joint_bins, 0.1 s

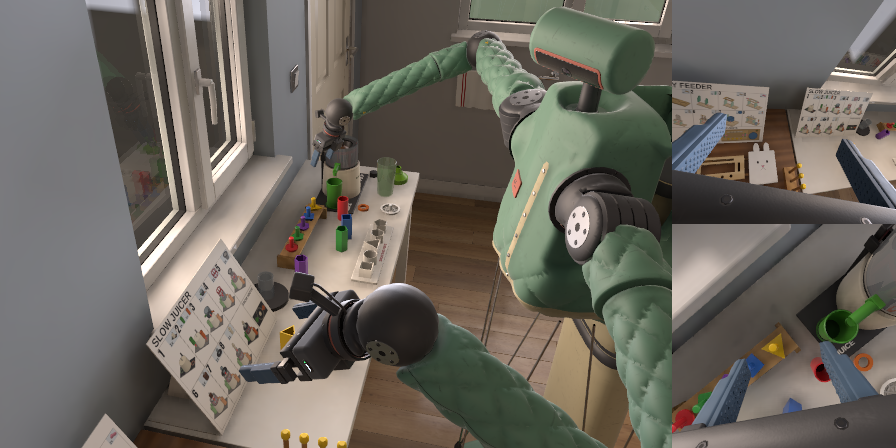R joints 73 96 -93 110 -117 60 67, 575 -758 248, 27 -26 -93, -68 -73 0, 70. L joints 10 74 22 114 -79 72 -6, 661 547 656, 66 -49 -57, -54 -84 10, 110. Torso joints 860. Base. Camera 614 1144 1230, -4 -83 -55, -100 4 1

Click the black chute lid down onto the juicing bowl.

126 124 129 132 124 128 129 162 128 128 128 128 128 128 128 255 128 128 128 128
